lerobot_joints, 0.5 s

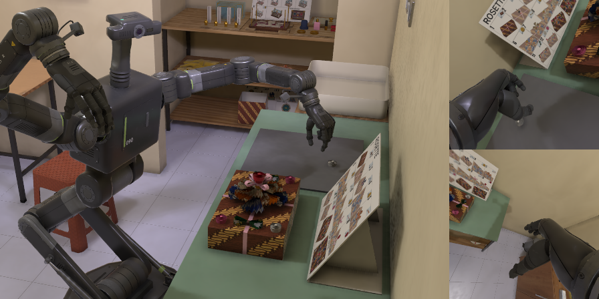R joints 19 125 28 73 120 -96 1, 353 -484 481, 0 0 -100, 100 0 0, 96, tips 15 -12 123, 21 106 124, 4 106 125, -13 107 122, -28 104 102. L joints 104 60 -88 85 91 -61 2, 600 337 132, -1 0 -100, -92 38 0, 23, tips 15 -20 124, 15 -74 125, 7 -43 74, -10 -41 66, -21 -39 59. Torso joints 197. Base. Camera 1149 -1321 977, -43 78 -45, 87 49 1
{"right_j1.pos": 18.7, "right_j2.pos": 124.8, "right_j3.pos": 28.1, "right_j4.pos": 73.3, "right_j5.pos": 120.2, "right_j6.pos": -95.9, "right_j7.pos": 1.1, "right_grip.pos": 100, "right_thumb_x.pos": 14.9, "right_thumb_y.pos": -12.0, "right_thumb_z.pos": 123.1, "right_index_x.pos": 21.1, "right_index_y.pos": 105.6, "right_index_z.pos": 124.2, "right_middle_x.pos": 3.9, "right_middle_y.pos": 106.3, "right_middle_z.pos": 125.3, "right_ring_x.pos": -12.5, "right_ring_y.pos": 106.7, "right_ring_z.pos": 121.6, "right_little_x.pos": -28.2, "right_little_y.pos": 104.3, "right_little_z.pos": 102.2, "left_j1.pos": 103.8, "left_j2.pos": 60.4, "left_j3.pos": -87.7, "left_j4.pos": 84.7, "left_j5.pos": 91.0, "left_j6.pos": -60.6, "left_j7.pos": 2.4, "left_grip.pos": 24, "left_thumb_x.pos": 15.1, "left_thumb_y.pos": -20.2, "left_thumb_z.pos": 123.9, "left_index_x.pos": 15.5, "left_index_y.pos": -73.7, "left_index_z.pos": 125.0, "left_middle_x.pos": 6.6, "left_middle_y.pos": -43.4, "left_middle_z.pos": 74.5, "left_ring_x.pos": -9.7, "left_ring_y.pos": -40.7, "left_ring_z.pos": 65.9, "left_little_x.pos": -21.1, "left_little_y.pos": -39.4, "left_little_z.pos": 59.3, "t1.pos": 196.8, "forward.pos": 0.0, "left.pos": 0.0, "turn_left.pos": 0.0}

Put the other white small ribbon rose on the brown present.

{"right_j1.pos": 18.7, "right_j2.pos": 124.4, "right_j3.pos": 27.8, "right_j4.pos": 74.0, "right_j5.pos": 120.0, "right_j6.pos": -95.5, "right_j7.pos": 1.4, "right_grip.pos": 100, "right_thumb_x.pos": 14.9, "right_thumb_y.pos": -12.0, "right_thumb_z.pos": 123.1, "right_index_x.pos": 21.1, "right_index_y.pos": 105.6, "right_index_z.pos": 124.3, "right_middle_x.pos": 3.9, "right_middle_y.pos": 106.3, "right_middle_z.pos": 125.3, "right_ring_x.pos": -12.6, "right_ring_y.pos": 106.7, "right_ring_z.pos": 121.6, "right_little_x.pos": -28.2, "right_little_y.pos": 104.3, "right_little_z.pos": 102.2, "left_j1.pos": 95.4, "left_j2.pos": 61.0, "left_j3.pos": -86.2, "left_j4.pos": 66.4, "left_j5.pos": 95.9, "left_j6.pos": -54.6, "left_j7.pos": -12.3, "left_grip.pos": 24, "left_thumb_x.pos": 14.4, "left_thumb_y.pos": -20.6, "left_thumb_z.pos": 123.9, "left_index_x.pos": 15.4, "left_index_y.pos": -73.8, "left_index_z.pos": 125.0, "left_middle_x.pos": 6.6, "left_middle_y.pos": -43.4, "left_middle_z.pos": 74.6, "left_ring_x.pos": -10.1, "left_ring_y.pos": -40.7, "left_ring_z.pos": 65.6, "left_little_x.pos": -21.7, "left_little_y.pos": -39.3, "left_little_z.pos": 59.2, "t1.pos": 200.1, "forward.pos": 0.0, "left.pos": 0.1, "turn_left.pos": 0.0}
